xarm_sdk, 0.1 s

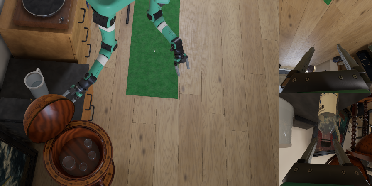R 51 -599 162, -8 -88 -46, 100 -9 0, 55. L 330 200 50, 48 0 -88, 0 100 0, 80. Base. Camera 919 -827 2093, -29 30 -91, 65 76 4
right.set_servo_cartesian([50.9, -599.4, 162.4, 179.6, 62.7, 84.3])
right.set_gripper_position(588)
left.set_servo_cartesian([329.6, 199.8, 50.1, 180.0, 28.6, 180.0])
left.set_gripper_position(850)
base.move(0.0, 0.0, 0.0)

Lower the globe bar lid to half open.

right.set_servo_cartesian([52.2, -592.5, 165.4, 179.4, 62.7, 84.1])
left.set_servo_cartesian([329.5, 199.7, 50.1, 180.0, 28.6, 180.0])
base.move(-0.1, 0.1, 0.0)
